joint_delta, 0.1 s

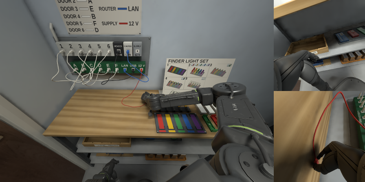R joints 81 64 -107 118 13 -64 38, 539 -312 832, 35 -61 -71, 87 50 0, 6, tips 13 26 104, 13 53 105, 5 36 62, -8 34 55, -18 33 50. L joints -29 3 -26 126 0 -68 23, 265 16 661, -23 -32 -92, -97 13 20, 81, tips 13 10 103, 18 -89 104, 3 -90 105, -11 -90 102, -24 -88 86. Torso joints 646. Base. Head -24 40. Camera 129 -36 1326, 70 -31 -64, -41 -91 0

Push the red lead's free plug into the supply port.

R500500500500500500500496t499502500i500497500m500500500r500501500l501500499 B500500500 E500500
